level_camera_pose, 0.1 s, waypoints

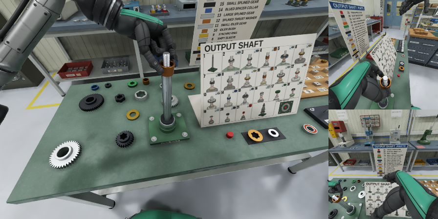R 300 -30 279, -61 79 7, 11 0 99, 96, tips 15 -12 123, 21 106 124, 4 106 125, -13 107 122, -28 104 102. L 1 157 282, 41 80 -44, -72 -1 -69, 17, tips 17 -24 124, 16 -68 125, 7 -45 63, -10 -43 56, -22 -41 51. Base. Camera 431, -2 75 66, 100 3 0
R575492320439579507511500599096t500500500i500500500m500500500r500500500l500500500 L500539321541580456428499431017t500500500i500500500m500500500r500500500l500500500 B500500500

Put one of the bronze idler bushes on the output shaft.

R575492320440580506510500599096 L500561321542579455428499431002t501477494i503523493
